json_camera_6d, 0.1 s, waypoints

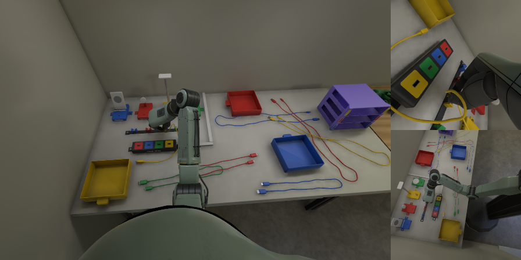R -158 -8 865, -5 32 95, -99 8 -8, 0, tips 20 48 149, 22 62 150, 8 54 76, -13 51 68. Base. Head -17 51. Camera 720, 0 -62 -78
{"arm": {"position": [-0.158, -0.008, 0.865], "rotation": [0.102, 0.944, -0.315, -0.993, 0.080, -0.081], "gripper": 0.000, "thumb": [0.020, 0.048, 0.149], "index": [0.022, 0.062, 0.150], "middle": [0.008, 0.054, 0.076], "ring": [-0.013, 0.051, 0.068]}, "base": [0.000, 0.000, 0.000], "head": [-0.298, 0.899]}

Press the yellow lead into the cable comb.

{"arm": {"position": [-0.159, 0.001, 0.877], "rotation": [0.102, 0.944, -0.315, -0.993, 0.080, -0.082], "gripper": 0.000, "thumb": [0.021, 0.064, 0.144], "index": [0.024, 0.048, 0.145], "middle": [0.008, 0.053, 0.076], "ring": [-0.013, 0.051, 0.068]}, "base": [0.001, 0.000, 0.000], "head": [-0.295, 0.898]}
